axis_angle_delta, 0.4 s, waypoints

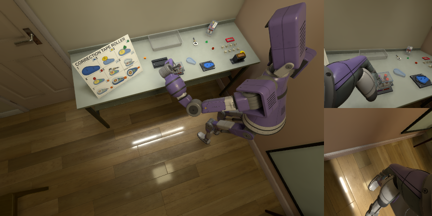R 76 -242 410, 48 19 -86, -87 -1 -49, 96, tips 15 -12 123, 21 106 124, 4 106 125, -13 107 122. L 570 231 985, -23 -57 -79, -93 37 0, 0, tips 21 -44 80, 17 -48 125, 6 -44 75, -10 -40 66. Base. Camera 142 814 1917, 25 -28 -93, -66 -75 5

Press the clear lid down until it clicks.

right position: 0.0 0.0 0.0; thumb: 0.0 0.0 0.0; middle: 0.0 0.0 0.0; ring: 0.0 0.0 0.0
left position: 0.0 0.0 0.0; rotation: 0.68 -0.71 0.17 0.9; gripper: 2.6; thumb: -0.4 2.4 4.1; index: 0.0 -4.2 0.3; middle: -0.2 -1.6 3.6; ring: -0.1 -0.5 3.1
base: 0.0 0.0 0.0
